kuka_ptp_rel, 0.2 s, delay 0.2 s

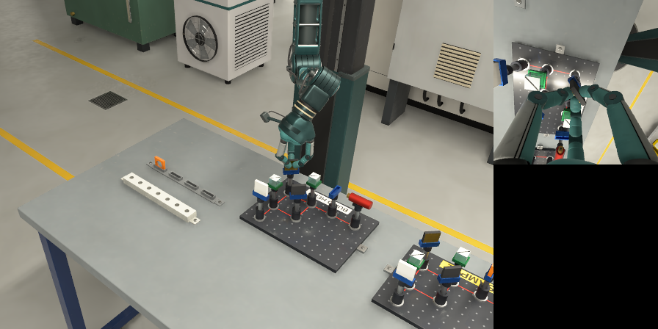R joints -44 5 109 -35 -95 -132, 366 185 977, -5 -8 -100, -96 27 3, 8, tips 0 -12 151, 13 7 153, -9 5 152. Torso joints 832. Base. Camera 1305 788 1768, -63 -51 -59, -64 77 2

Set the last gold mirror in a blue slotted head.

PTP_REL {A1 0.01, A2 0.12, A3 0.11, A4 0.01, A5 -0.18, A6 -0.14}
GRIP(0.0)
SET_thumb({thumb_x 0.0, thumb_y -1.1, thumb_z -0.1})
SET_index({index_x 1.2, index_y 0.5, index_z 0.8})
SET_middle({middle_x -2.1, middle_y 0.9, middle_z 0.9})
